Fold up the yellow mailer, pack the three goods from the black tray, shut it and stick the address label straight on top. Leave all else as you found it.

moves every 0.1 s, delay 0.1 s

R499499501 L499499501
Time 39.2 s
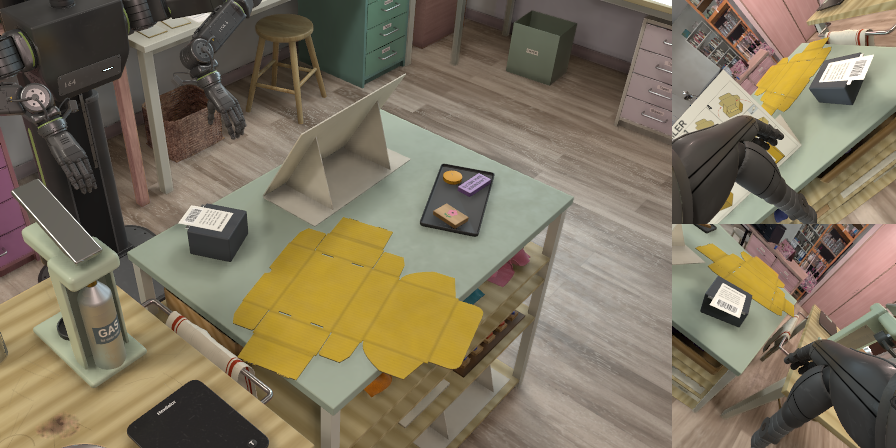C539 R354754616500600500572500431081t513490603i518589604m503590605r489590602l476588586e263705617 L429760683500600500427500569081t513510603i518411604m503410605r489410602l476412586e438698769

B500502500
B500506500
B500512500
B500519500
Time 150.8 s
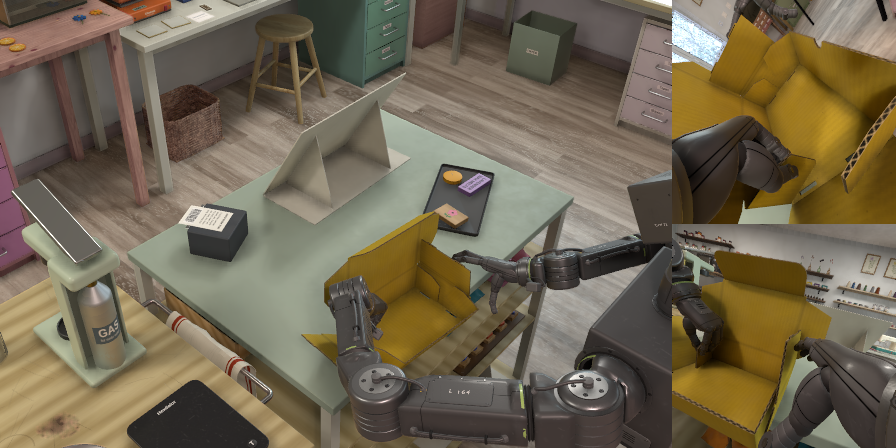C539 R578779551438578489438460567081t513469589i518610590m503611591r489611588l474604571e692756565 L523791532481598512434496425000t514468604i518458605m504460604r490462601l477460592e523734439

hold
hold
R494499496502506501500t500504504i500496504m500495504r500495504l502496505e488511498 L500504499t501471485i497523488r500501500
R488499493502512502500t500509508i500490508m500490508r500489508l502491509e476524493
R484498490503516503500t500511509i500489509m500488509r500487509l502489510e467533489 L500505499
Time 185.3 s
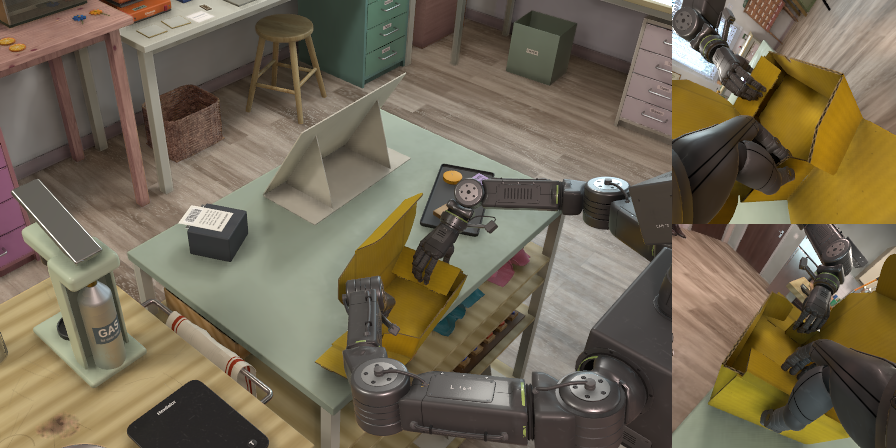C539 R563789574491599492430488429055t513509605i517575605m503579604r489577602l477572592e650737574 L527792536480597511444498417000t509469603i518459605m503458606r488461601l477458591e524733441

Rr500499500 Lr504510495
Lm500502500r504511494
Rr501498500
R502508500501500498500t500503500i501496500m501496501r500498500
R503504500501505504500t500501500i500499500m500499500r500499500 L499508500r502509495
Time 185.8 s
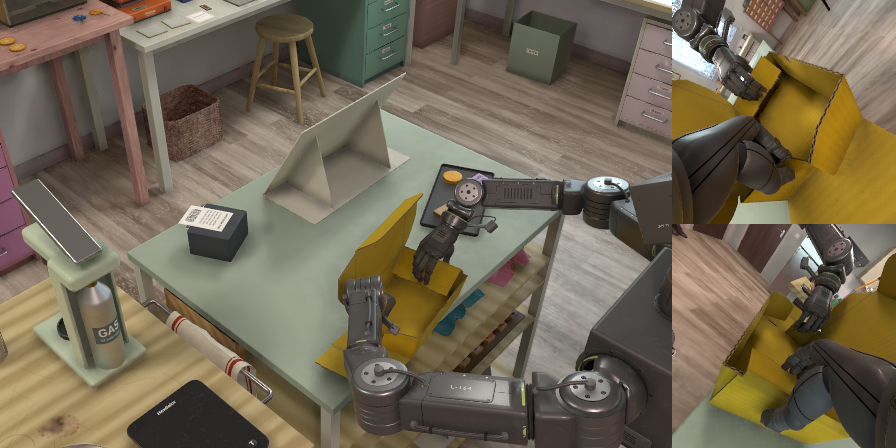C539 R563789574492599492431488429055t513509605i517575605m503579604r489577602l477572592e650737574 L527792536480597511444498418000t509469603i518459605m503458606r490461601l477458591e524733441

R504498500500510511500t500499500i500501500m500501500r500501500 L500509500r501508495
R504492500500515516500i500500501m499500500 Lm500501499r501506496
R504488499501518518500t501500500i500499500m500499500e544501506 L500509499t507470484i498518490m502509493r499501499
R504487499502522515500r500499500e541493506 Lr501502500
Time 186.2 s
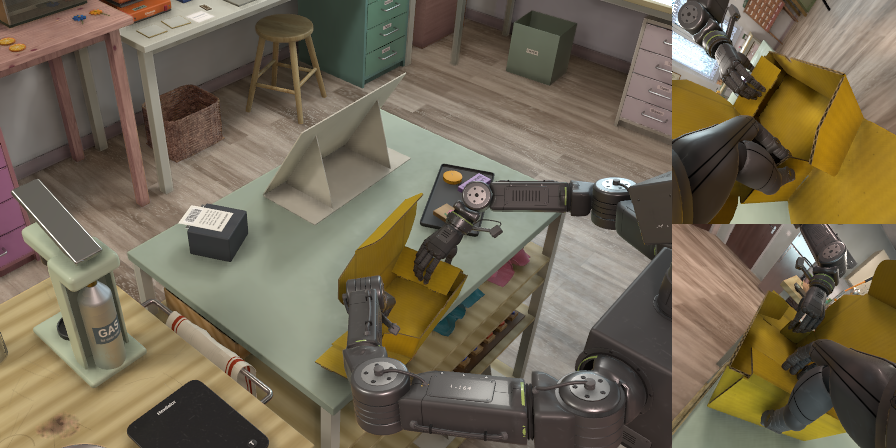C539 R564789574482598493427482434057t512508605i517577605m502580604r489578602l477572592e657738575 L528792536480597511444498417000t509469603i518459605m503459606r489461601l477458591e524734441

R505490499503525512500t500499500i501501500m501497501r500496501l500503500 Lr500501500
R505492499503526509500t500501500i501499500m501498501r500494501l500502500
R505493500503527508500t500497500i501498500m501495501r500497500 Li498519490m502508495r501503499
R506494498502526507500l500501500
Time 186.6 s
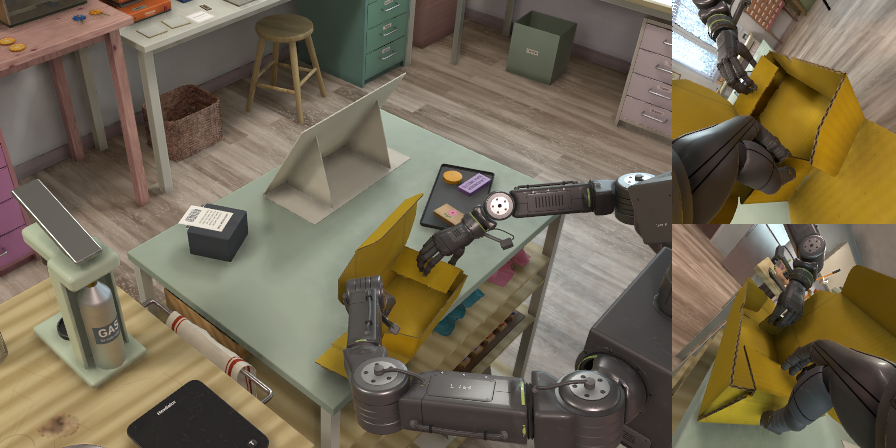C539 R564786575468595503416473454057t512507605i518577605m503578605r489575602l477574592e669735577 L527792536480597511444498417000t511468603i517458605m502459605r490460601l477458591e524734441

R506495497501525507500l500501500e519499499
R508496495501525506500l500501500e520519495
R508497497500527505500e519532492
R509496500501530504500
